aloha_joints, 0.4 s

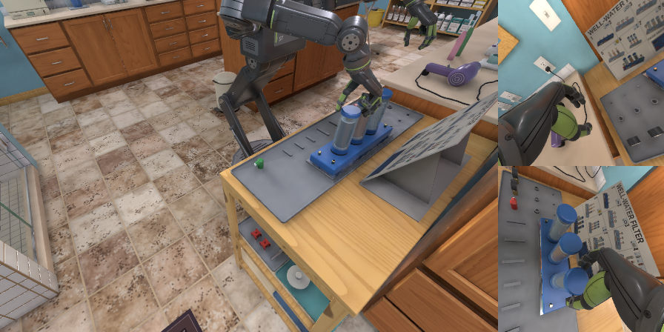R joints 116 36 -124 77 -56 54 158, 571 -193 991, -11 -15 -98, 62 76 -19, 69, tips 16 3 125, 24 88 126, 6 87 125, -10 42 58, -22 41 53. L joints 104 71 -88 113 74 -73 43, 496 321 1048, 4 0 -100, -100 0 -4, 41, tips 15 -19 124, 23 -74 126, 6 -75 126, -10 -40 66, -22 -39 60. Torso joints 387. Base. Camera 863 -825 1379, -57 43 -70, 63 77 -3
[1.808, 1.248, -1.532, 1.964, 1.285, -1.266, 0.755, 0.42, 0.015, -0.019, 0.124, 0.023, -0.074, 0.126, 0.006, -0.075, 0.126, -0.010, -0.040, 0.066, -0.022, -0.039, 0.060, 2.027, 0.631, -2.156, 1.350, -0.980, 0.940, 2.752, 0.72, 0.016, 0.003, 0.125, 0.024, 0.088, 0.126, 0.006, 0.087, 0.125, -0.010, 0.042, 0.058, -0.022, 0.041, 0.053, 0.387, 0.000, 0.000, 0.000]

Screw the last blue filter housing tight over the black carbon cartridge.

[1.808, 1.247, -1.532, 1.962, 1.285, -1.266, 0.754, 0.42, 0.015, -0.019, 0.124, 0.024, -0.075, 0.126, 0.006, -0.075, 0.126, -0.010, -0.040, 0.066, -0.021, -0.039, 0.059, 1.984, 0.605, -2.037, 1.220, -0.891, 1.135, 2.414, 0.76, 0.015, 0.003, 0.125, 0.024, 0.091, 0.125, 0.006, 0.091, 0.125, -0.010, 0.042, 0.063, -0.022, 0.040, 0.058, 0.387, 0.000, 0.000, 0.000]
